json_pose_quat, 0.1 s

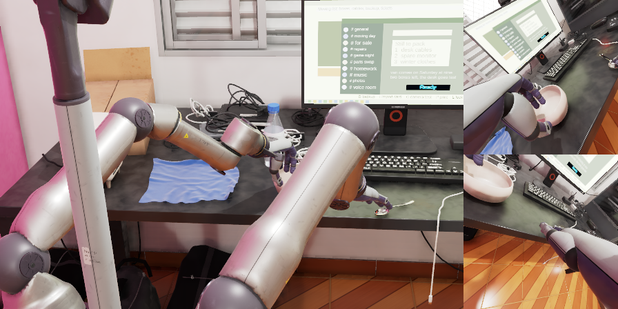R 629 -289 782, -5 0 -100, 96 -26 -5, 34, tips 61 114 82, 33 159 106, 6 170 111, -22 160 106. L 739 -73 845, 26 -7 -96, -94 22 -27, 38, tips 17 -24 137, 25 -79 138, 6 -79 138, -14 -80 134. Camera -775 -554 1675, 83 35 -43, 36 -93 -5
{"right": {"position": [0.629, -0.289, 0.782], "rotation": [0.017, -0.794, -0.608, 0.019], "gripper": 0.034, "thumb": [0.061, 0.114, 0.082], "index": [0.033, 0.159, 0.106], "middle": [0.006, 0.170, 0.111], "ring": [-0.022, 0.160, 0.106]}, "left": {"position": [0.739, -0.073, 0.845], "rotation": [0.082, -0.616, 0.776, -0.108], "gripper": 0.038, "thumb": [0.017, -0.024, 0.137], "index": [0.025, -0.079, 0.138], "middle": [0.006, -0.079, 0.138], "ring": [-0.014, -0.080, 0.134]}}

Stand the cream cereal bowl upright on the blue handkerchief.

{"right": {"index": [0.034, 0.159, 0.106], "middle": [0.005, 0.170, 0.111], "ring": [-0.023, 0.160, 0.106]}, "left": {"position": [0.744, -0.076, 0.818], "rotation": [0.082, -0.616, 0.776, -0.109], "index": [0.025, -0.078, 0.138], "ring": [-0.015, -0.080, 0.134]}}
